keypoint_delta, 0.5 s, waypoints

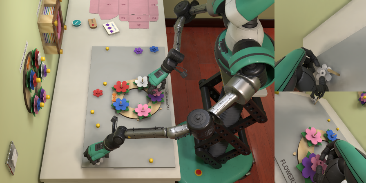R 128 1425 1180, -1 100 -1, -87 -1 -50, 6, tips 17 31 106, 19 60 108, 7 44 70, -10 41 62, -21 40 56. L -143 1464 824, 0 100 0, 99 0 11, 16, tips 17 -25 107, 17 -69 108, 6 -43 74, -10 -40 66, -21 -39 60. Base. Camera 1491, 2 77 64, 100 -2 0

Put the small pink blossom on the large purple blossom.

R500508500496499498504499503t500502499i500498499m500500499r500500499l500500499 L500500500505500501496500500t500500500i501500500m500500500r500500500l499500499 B500500500
